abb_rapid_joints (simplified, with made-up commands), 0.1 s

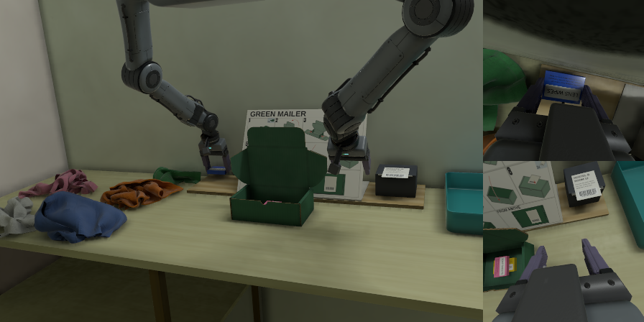R joints -33 48 -51 108 43 -24 36, 211 -273 160, 67 0 -75, 1 -100 0, 70. L joints 9 14 -15 56 -14 -43 30, 488 294 51, 31 2 -95, 6 -100 0, 74. Torso joints 724. Base. Camera -991 -504 525, 87 41 -26, 41 -91 -8
T_ROB_R: MoveAbsJ [-32.7,48.0,-51.0,108.0,42.8,-23.9,36.3], v10, fine, tool0;
T_ROB_R: g_MoveTo 70.3;
T_ROB_L: MoveAbsJ [9.2,14.4,-15.1,56.0,-14.0,-43.1,30.3], v10, fine, tool0;
T_ROB_L: g_MoveTo 73.6;
Set_torso [724.2];
Set_base [0.0,0.0,0.0];

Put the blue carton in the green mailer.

T_ROB_L: MoveAbsJ [2.4,15.9,-13.6,68.4,-15.2,-48.5,32.5], v500, fine, tool0;
T_ROB_L: g_MoveTo 71.4;
